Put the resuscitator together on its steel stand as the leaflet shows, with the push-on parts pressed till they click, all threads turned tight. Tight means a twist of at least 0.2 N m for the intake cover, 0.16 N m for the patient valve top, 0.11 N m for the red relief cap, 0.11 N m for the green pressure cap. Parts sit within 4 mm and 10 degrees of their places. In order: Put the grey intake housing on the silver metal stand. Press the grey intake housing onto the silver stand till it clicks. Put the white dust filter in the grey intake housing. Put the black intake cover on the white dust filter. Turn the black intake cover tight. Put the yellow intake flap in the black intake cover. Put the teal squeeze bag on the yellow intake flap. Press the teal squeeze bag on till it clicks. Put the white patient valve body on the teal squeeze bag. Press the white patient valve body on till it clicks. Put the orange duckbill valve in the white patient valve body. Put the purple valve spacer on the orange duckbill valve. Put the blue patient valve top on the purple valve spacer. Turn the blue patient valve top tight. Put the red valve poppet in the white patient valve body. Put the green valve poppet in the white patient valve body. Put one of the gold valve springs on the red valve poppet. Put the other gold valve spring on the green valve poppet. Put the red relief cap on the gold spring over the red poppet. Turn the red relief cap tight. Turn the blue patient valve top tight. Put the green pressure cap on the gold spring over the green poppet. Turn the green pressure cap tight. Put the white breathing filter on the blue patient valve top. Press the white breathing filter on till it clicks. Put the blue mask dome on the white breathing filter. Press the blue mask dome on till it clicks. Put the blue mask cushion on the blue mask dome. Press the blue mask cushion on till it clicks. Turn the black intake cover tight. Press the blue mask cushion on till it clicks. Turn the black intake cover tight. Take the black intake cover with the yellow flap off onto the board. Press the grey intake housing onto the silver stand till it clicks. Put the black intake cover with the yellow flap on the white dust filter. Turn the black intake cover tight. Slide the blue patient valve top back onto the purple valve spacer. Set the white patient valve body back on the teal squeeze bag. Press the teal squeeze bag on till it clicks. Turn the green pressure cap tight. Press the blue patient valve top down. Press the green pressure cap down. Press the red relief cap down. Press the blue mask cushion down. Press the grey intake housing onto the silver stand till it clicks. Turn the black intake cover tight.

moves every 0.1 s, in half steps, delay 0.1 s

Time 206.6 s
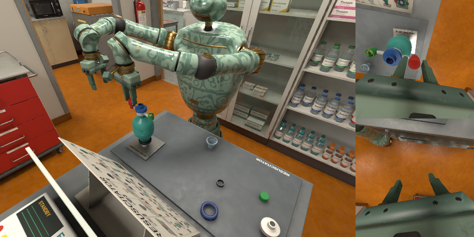C537 R411598443499600500465500406070e422543515 L456595407500600499416501554037e527554406

L500498500500388503500
L500498500500388500500
L501498501500388500500
L501498501500388500500
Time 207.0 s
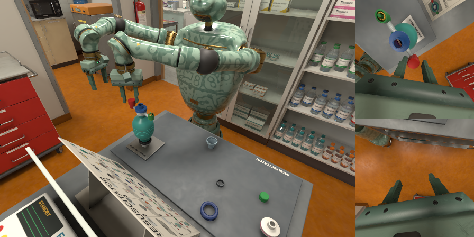C537 R411598443499600500465500406070e422543515 L456595406500600499403500476037e528550406

L503498500500390500500
L501498501500388500500
L501500501500388503500
L500500500500388503500e500498497
